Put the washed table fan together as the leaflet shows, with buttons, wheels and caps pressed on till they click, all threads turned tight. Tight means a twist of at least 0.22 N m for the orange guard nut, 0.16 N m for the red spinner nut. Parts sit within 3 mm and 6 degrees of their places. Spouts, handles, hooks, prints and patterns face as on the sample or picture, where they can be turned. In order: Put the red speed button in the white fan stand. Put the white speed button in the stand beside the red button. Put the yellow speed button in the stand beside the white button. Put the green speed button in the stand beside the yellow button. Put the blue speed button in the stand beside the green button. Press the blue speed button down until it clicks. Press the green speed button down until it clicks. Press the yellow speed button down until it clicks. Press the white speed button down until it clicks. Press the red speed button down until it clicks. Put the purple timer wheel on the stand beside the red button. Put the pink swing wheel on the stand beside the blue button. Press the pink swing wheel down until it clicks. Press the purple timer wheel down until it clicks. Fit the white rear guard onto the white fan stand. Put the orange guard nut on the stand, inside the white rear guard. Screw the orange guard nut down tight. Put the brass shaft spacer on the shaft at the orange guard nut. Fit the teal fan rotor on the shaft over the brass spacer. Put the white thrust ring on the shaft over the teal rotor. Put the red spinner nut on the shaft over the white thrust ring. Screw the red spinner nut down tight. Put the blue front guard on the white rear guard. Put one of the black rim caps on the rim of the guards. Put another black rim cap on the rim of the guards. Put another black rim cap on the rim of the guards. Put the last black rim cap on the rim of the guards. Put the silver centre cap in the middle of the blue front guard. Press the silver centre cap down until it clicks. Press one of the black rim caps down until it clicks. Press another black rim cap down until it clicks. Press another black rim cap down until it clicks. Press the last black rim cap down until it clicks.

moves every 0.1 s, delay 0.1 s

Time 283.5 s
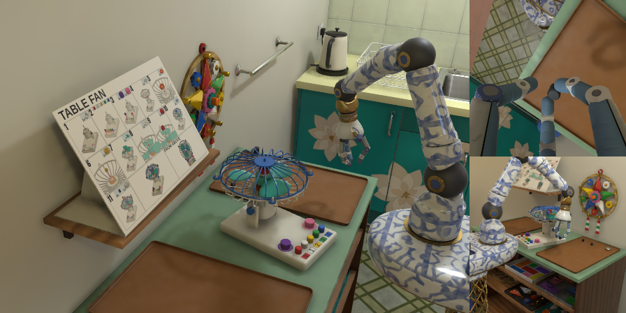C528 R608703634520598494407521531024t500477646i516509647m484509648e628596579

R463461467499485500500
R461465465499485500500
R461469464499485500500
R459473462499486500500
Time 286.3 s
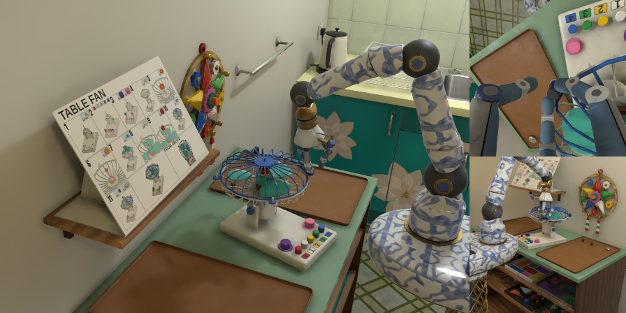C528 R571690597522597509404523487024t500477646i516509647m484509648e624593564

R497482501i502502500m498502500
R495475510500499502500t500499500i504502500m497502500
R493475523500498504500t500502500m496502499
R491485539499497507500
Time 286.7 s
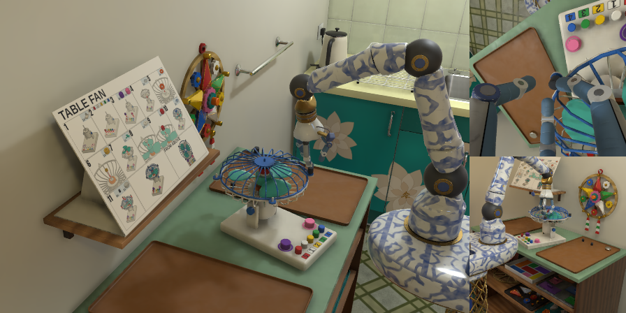C528 R569684599521597509403522486030t500474647i519511647m482511648e625593564

R488498551497496509500t500502500m499501499
R485509557496495510500
R483516557497495510500
R480521553497495508500
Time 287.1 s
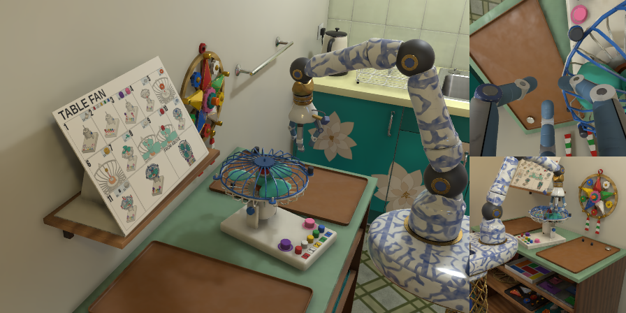C528 R563681619509600505402509480032t500476646i521512647m480512647e622596572

R477525551497495505500
R474528548498494503500
R472531545500494502500
R468533539502495503500
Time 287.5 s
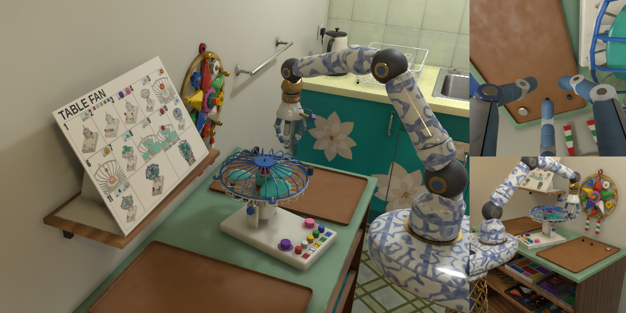C528 R553691640501600500404501472032t500476646i521512647m480512647e611608588

R464535533504495504500
R460537526507494506500
R457539519508494509500
R455538509509496511500
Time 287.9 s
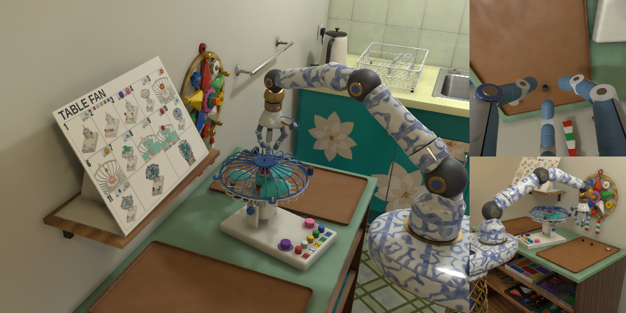C528 R537706655496600504407498464032t500476646i521512647m480512647e600627599

R454538501510496512500
R455535492508497511500
R459532487505498508500
R471527490503499505500
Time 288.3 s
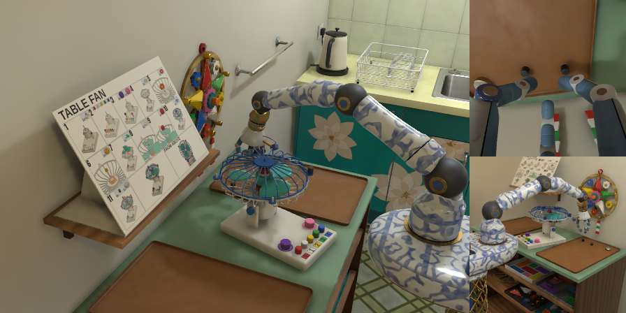C528 R518721656481597514410488458032t500476646i521512647m480512647e592637600

R483521494
R492511497
hold
hold
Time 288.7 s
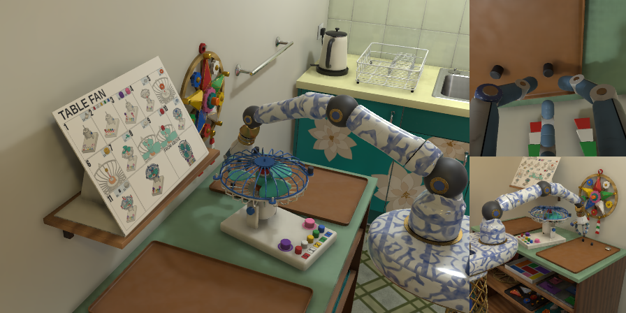C528 R510730653477596516411486457032t500476646i521512647m480512647e588645599

R500500500
R500501500
R498507502
R497513503
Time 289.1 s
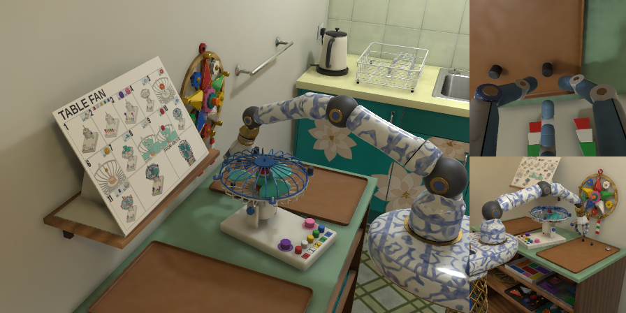C528 R509730653476596517411485457032t500476646i521512647m480512647e588645599

R496517503
R496516503
R496515503
R497512502
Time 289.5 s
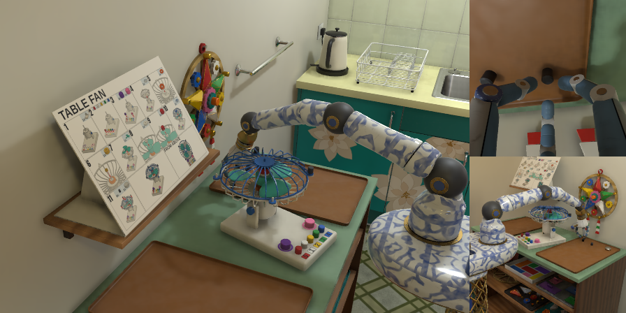C528 R508737654477596516411485457032t500476646i521512647m480512647e586652600

R499507501
hold
hold
hold
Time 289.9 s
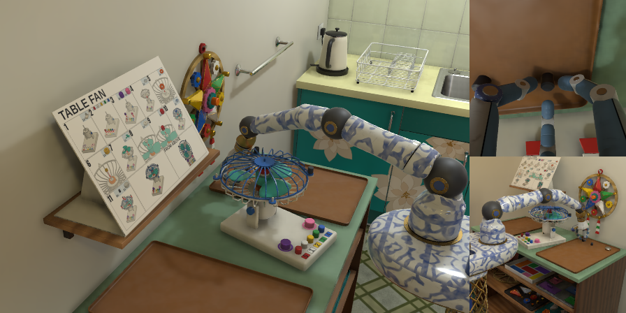C528 R507740655476596517411485457032t500476646i521512647m480512647e586655600

Rt500502500i498499500
hold
hold
Rt500502500i498499500
hold
hold
Rt500502500i498499500
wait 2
Rt500502500i498499500
hold
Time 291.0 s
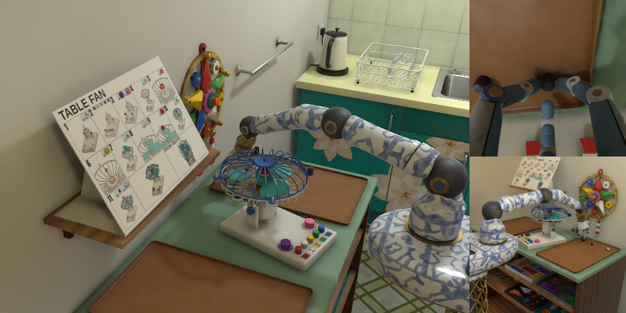C528 R507740655476596517411485457025t500482647i517509647m480512647e586655600

hold
R501490499t500502500
R502479498
R504468497t500502500
R507460497t500503500
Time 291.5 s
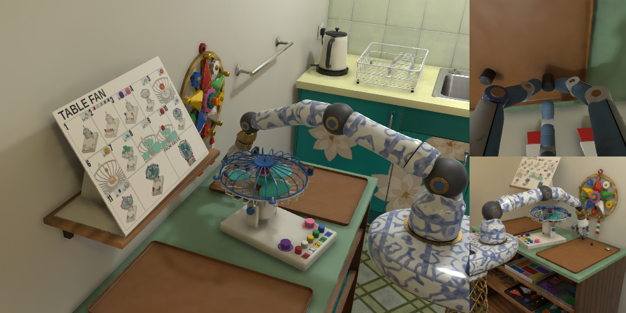C528 R508734654476596517411485457024t500483647i516510648m480512647e586652600

R512451497
R516444496500500500500
R521442496501502500500
R526443497501504501500
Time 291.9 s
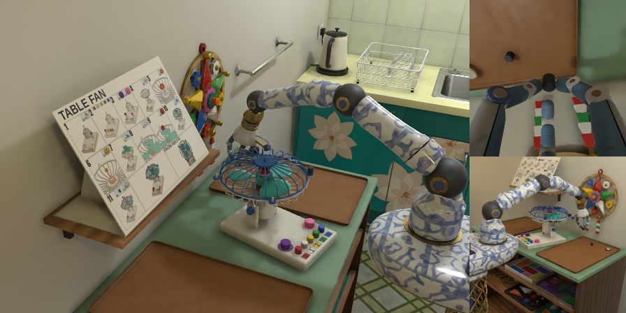C528 R513713653476595517411485457024t500484647i517510648m480512647e592635597

R533448496500506501500
R538451495500508500500
R543456491500509500500
R546462486500510500500
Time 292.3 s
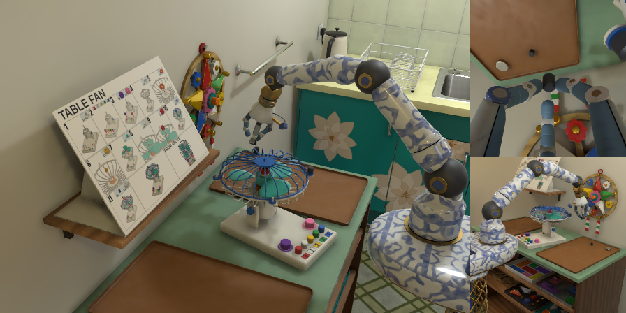C528 R528691651476595521407484466024t500484647i517510648m480512647e604615591

R547468478500511500500
R545474469500512499500
R538481458499512499500
R529486449499513499500
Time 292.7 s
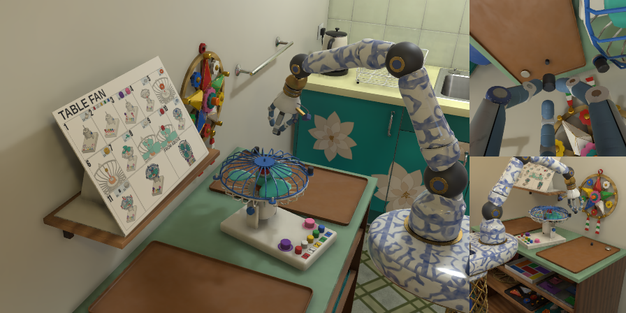C528 R547678641479594525403483481024t500484647i517510648m480512647e619599578

R518491443499513499500
R508493439499513499500
R499495438499513499500
R492496437498513499500
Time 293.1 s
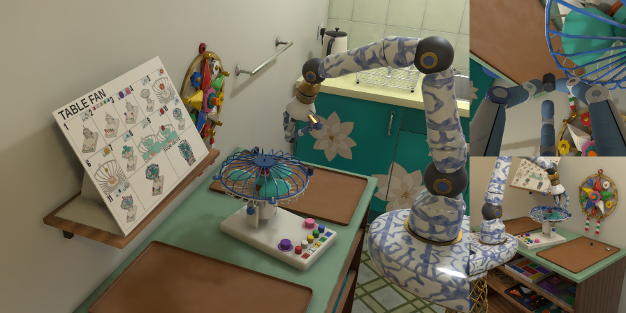C528 R555674617484594529401483500024t500484647i517510648m480512647e632591563

R487498439498513499500
R484499440498513499500
R480499441498512499500
R478501441498511499500
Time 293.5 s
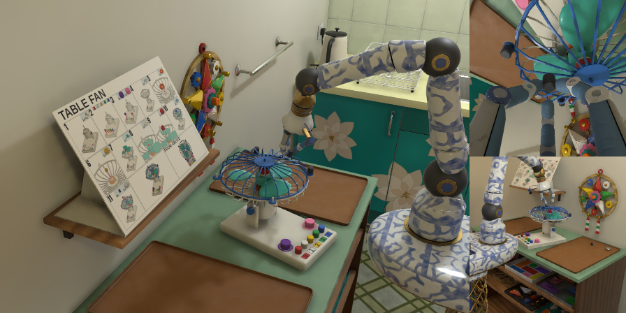C528 R550673591490595529403484519024t500484647i517510648m480512647e633590556

R476503443499510500500
R475506444499509500500
R476513451499508500500
R479519460499507500500
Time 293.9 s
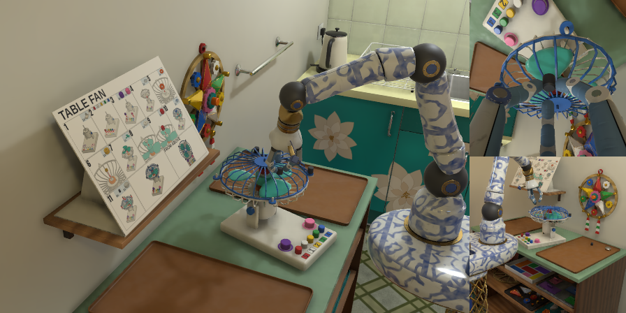C528 R541675566495595530407485533024t500484647i517510648m480512647e623592552

R488521476
R496520490499501501500
R500512498
R500504500
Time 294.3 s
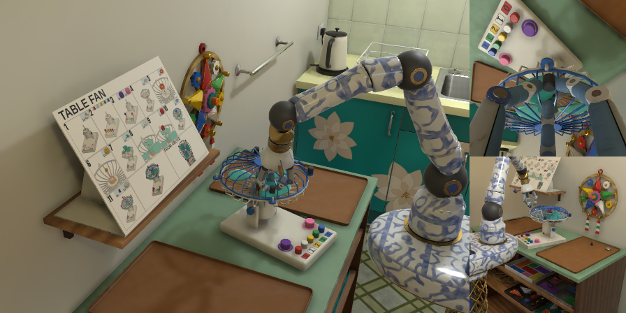C528 R537684557497596529409485538024t500484647i517510648m480512647e615596549

R500500500500500500500
hold
R500501501
R501505501
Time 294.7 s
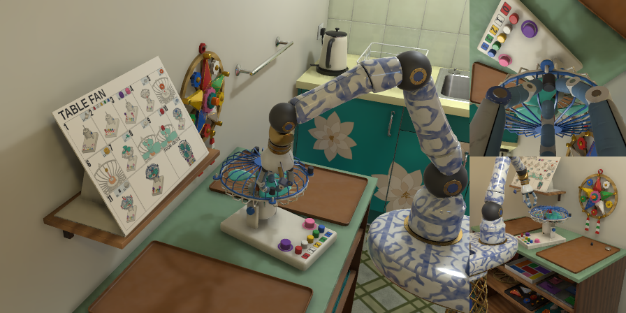C528 R537684557497596529409485538024t500484647i517510648m480512647e614596549

R503510500500500499500
R503510500
R501509500
R500507500
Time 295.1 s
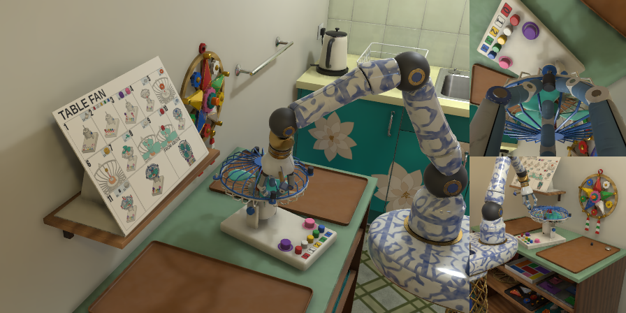C528 R538688557497596529408486538024t500484647i517510648m480512647e614597549

R500506500
R500504500
hold
hold
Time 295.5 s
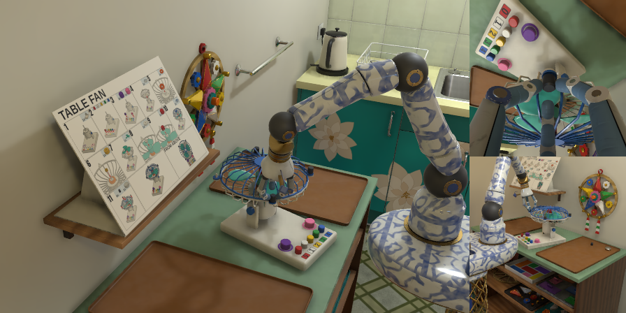C528 R538690557497596529408486538023t500484647i516510648m480512647e613597549

hold
Ri499499500
Rt500499500i500499500
Ri501500500m499501500
R500498500t500498500i502501500m498501500
R500490499t500497500i503501500m497502500
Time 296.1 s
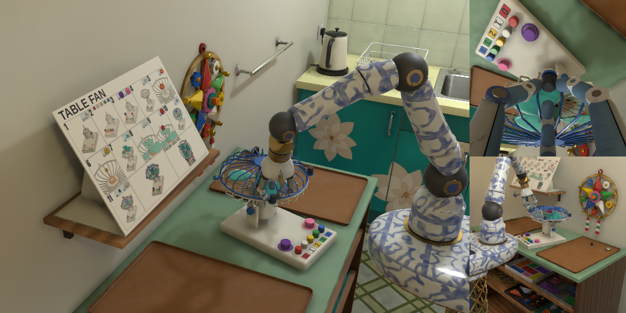C528 R538690557497596529408486538025t500483647i517511648m479512647e613597549

R500479499t500497500i503502500m497502500
R501466505499503502500t500493499i504502499m497502500
R501459515499505504500t500495499i502501499m499500500
R501459532499507506500i501500499m501499500
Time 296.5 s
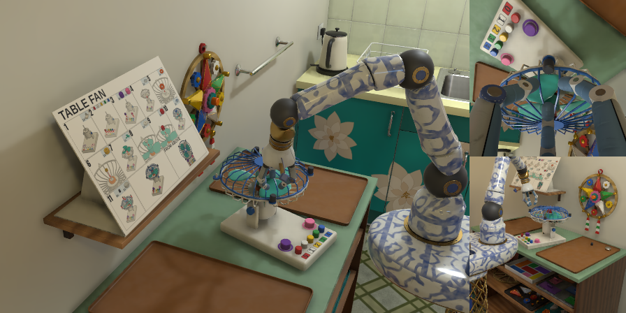C528 R538679558496596528410484540034t500478647i521513647m476514647e616595550

R500463548499509507500m502498500
R501474558498511507500m503498500
R501484562498511508500i500499500
R501495564498512508500m502499500
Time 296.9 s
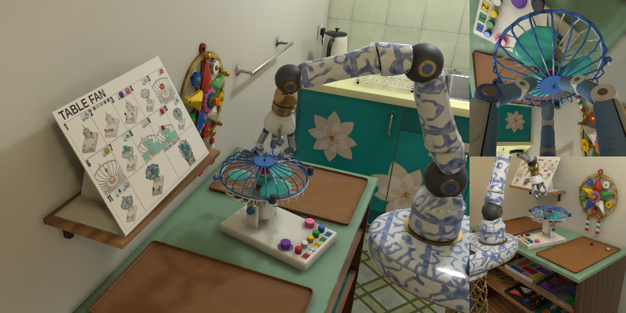C528 R537666579490596526418477553033t500476646i521512647m478513647e623593554

R500502565498512509500
R499510565497513510500
R500517564497513510500
R500523560497513509500
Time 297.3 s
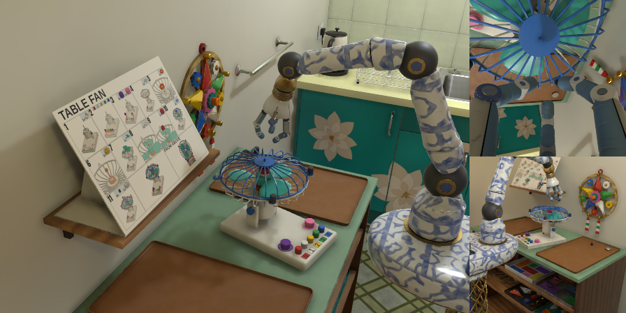C528 R536668607482595524433470568032t500476646i521512647m479512647e622594561

R499528558496514510500
R498532556496513510500
R498536555496513510500
R497539551495513510500
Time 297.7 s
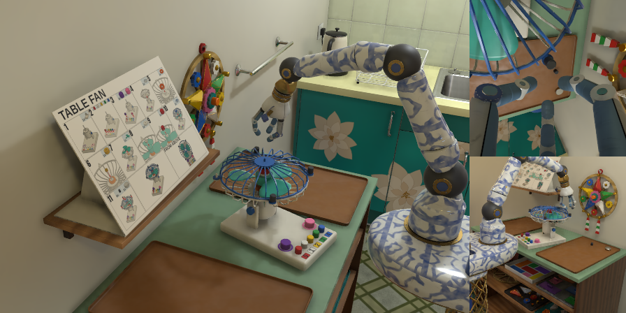C528 R534680632474594522452468582032t500476646i521512647m479512647e616598572

R496543550495513510500
R496546546495512509500
R495548543495511508500
R493550540495510508500
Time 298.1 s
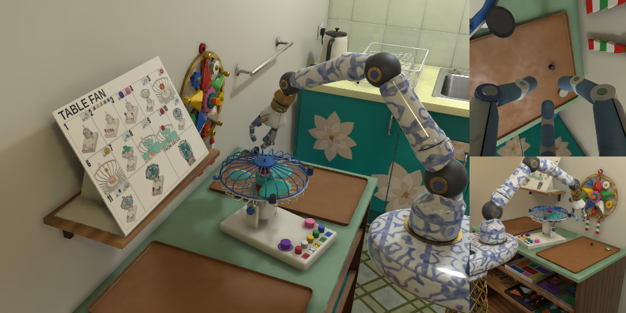C528 R532698653467592520473471592032t500476646i521512647m479512647e609609587

R491553538495510508500
R489554532496509507500
R488552526496507506500
R488541516497505504500
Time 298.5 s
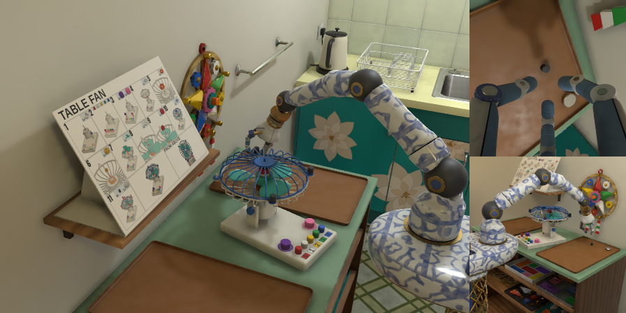C528 R528720668461590518488476596032t500476646i521512647m479512647e603626602

R489529508499503503500
R493515501
hold
R499500499
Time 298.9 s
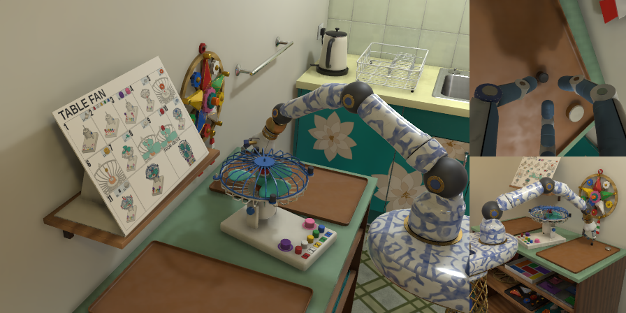C528 R524730671458589518493477597032t500476646i521512647m479512647e600637608

hold
R499501500
R497507502
R493514503
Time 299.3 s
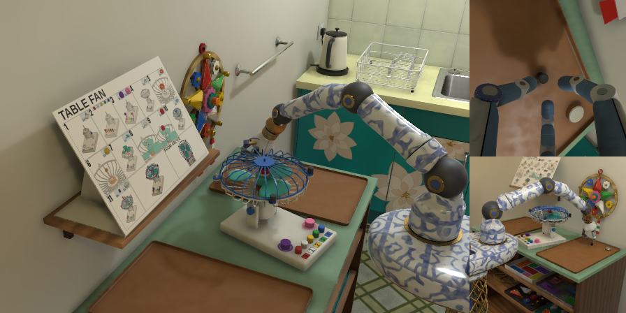C528 R524731672458589518493477597032t500476646i521512647m479512647e600638608

R491518503
R491518504
R493515503
R495512502
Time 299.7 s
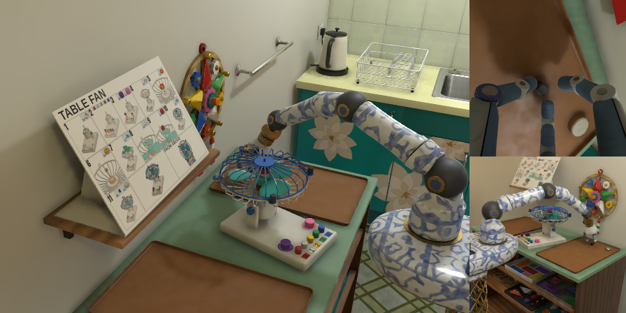C528 R520738673458589517492477597032t500476646i521512647m479512647e597645609

R497507501
hold
hold
hold
Rt500502501m501499501
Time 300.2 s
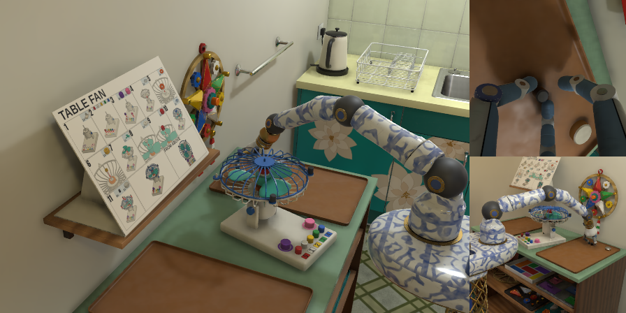C528 R519741673458589518492477597032t500476646i521512647m479512647e596649610

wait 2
Rt500502501m502499501
Rm502499500
Rt500502500m502499500
Rt500502500
Rt500502500m502499500
Rt500502500
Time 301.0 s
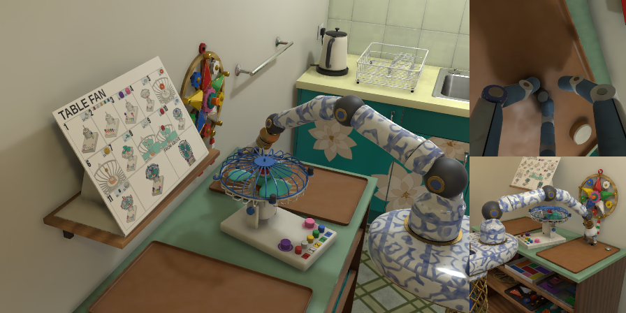C528 R519741673458589518492477597027t500480648i521512647m482510648e596649610

Rt500502500
Rt500503500m502499500
hold
Rt500503499
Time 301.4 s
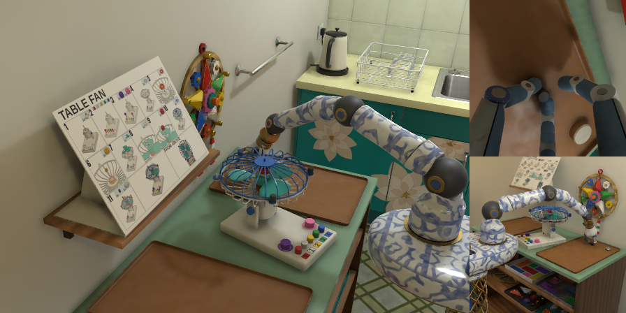C528 R519741673458589518492477597025t500482648i521512647m483510648e596649610

R500498500t500504499
R502490499t500505499
R504480498t500504499
R507469497t500505498
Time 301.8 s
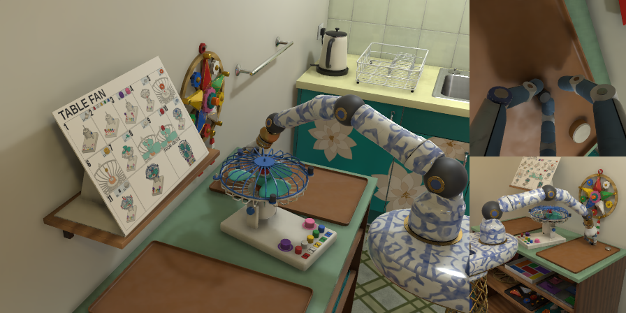C528 R519739673458589518492477597023t500485648i521512647m484510648e596648610

R509459496t500506497m502498500
R510449492t500506497
R510442489
R508439484
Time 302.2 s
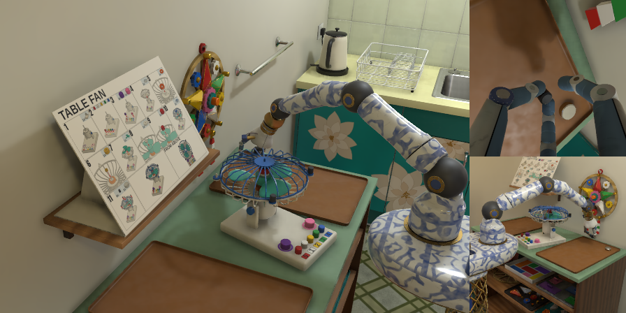C528 R523722671458589518493477597022t500488646i521512647m482512650e600634606

R505441480
R500445472499499500500
R495449465499497500500
R489455457499494499500
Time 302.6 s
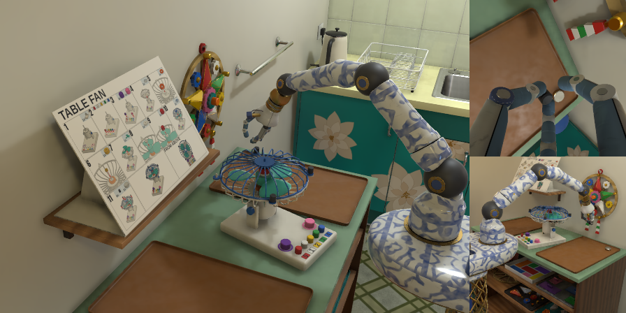C528 R525698663457589518492477597022t500489646i521512647m482512650e606617596

R483464452500491499500
R479473449500489500500
R476480446499488500500
R474485444499488500500
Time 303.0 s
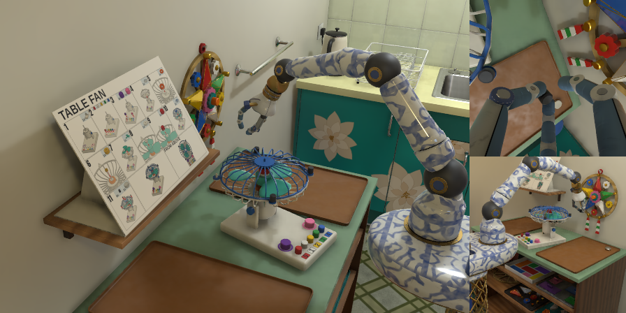C528 R519682643456589513481477595022t500489646i521512647m482512650e609608585

R473490444499487499500
R472494444500487500500
R472496445500487500500
R471499444500487500500
